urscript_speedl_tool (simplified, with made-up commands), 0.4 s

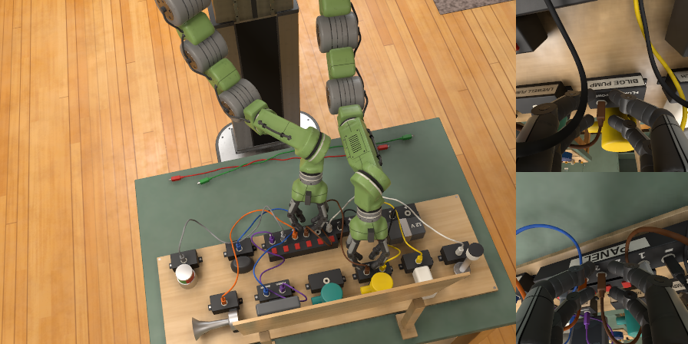R 26 1421 637, -7 90 -43, 99 0 -16, 14, tips 18 -15 147, 18 15 146, -18 17 146, -18 -18 146. L 176 1422 526, 0 89 -45, 100 0 2, 15, tips 18 15 146, 18 -15 146, -18 -17 146, -18 16 146. Base. Camera 1496, -7 87 49, 100 8 0

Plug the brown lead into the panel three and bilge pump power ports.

right: speedl(in_tool([0.016, -0.001, -0.074, 0.00, 0.02, -0.05]), a=5)
right: rq_move(225)
right: set_thumb([0.000, 0.000, 0.000])
right: set_index([0.000, 0.000, 0.000])
right: set_middle([0.000, -0.003, -0.002])
right: set_ring([0.000, 0.000, 0.000])
left: speedl(in_tool([0.013, 0.002, -0.075, -0.01, 0.03, 0.05]), a=5)
left: rq_move(225)
left: set_thumb([0.000, 0.000, 0.000])
left: set_index([0.000, 0.000, 0.000])
left: set_middle([0.000, 0.002, 0.002])
left: set_ring([0.000, -0.004, -0.001])
set_base([0.000, 0.000, 0.000])
